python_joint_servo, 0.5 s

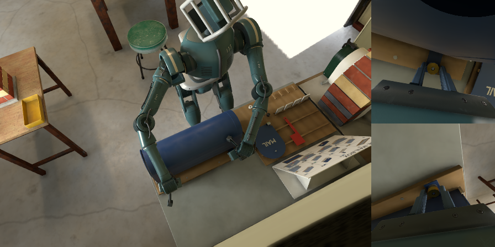R joints 84 49 -118 54 -72 79 13, 470 -461 795, -29 1 -96, -20 -98 5, 34. L joints 72 -14 -93 34 92 -87 -129, 473 -70 795, -30 0 -95, -6 100 2, 34. Torso joints 390. Base. Camera 825 -420 2023, -47 13 -87, 42 90 -9
right.servo_j([1.459, 0.857, -2.053, 0.947, -1.261, 1.370, 0.232])
right.gripper.move(0.034)
left.servo_j([1.250, -0.238, -1.631, 0.590, 1.606, -1.525, -2.249])
left.gripper.move(0.034)
torso.move(0.390)
base.move(0.000, 0.000, 0.000)

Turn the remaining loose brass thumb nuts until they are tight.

right.servo_j([1.439, 0.858, -2.017, 0.940, -1.286, 1.381, -0.604])
right.gripper.move(0.024)
left.servo_j([1.256, -0.230, -1.651, 0.609, 1.621, -1.510, -1.402])
left.gripper.move(0.024)
torso.move(0.391)
